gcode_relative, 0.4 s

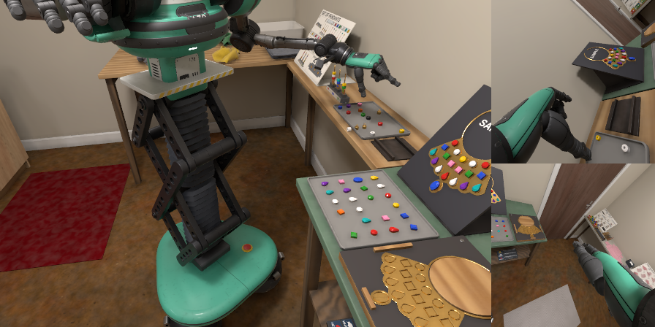R 342 -377 1263, 0 0 -100, 100 0 0, 30, tips 55 104 74, 27 143 97, 5 153 102, -18 145 97, -40 123 85. L 387 457 962, 50 24 -83, -85 0 -52, 71, tips 15 13 123, 16 -103 125, 6 -43 74, -10 -40 66, -21 -39 60. Base. Camera 799 -507 1334, -62 57 -55, 70 72 -4

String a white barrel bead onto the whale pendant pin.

T1 G91 G1 X0.0 Y0.0 Z0.0 A0.0 B0.0 C0.0 S29.4
T2 G91 G1 X-43.5 Y-46.5 Z-38.2 A-6.0 B17.7 C-12.1 S71.1
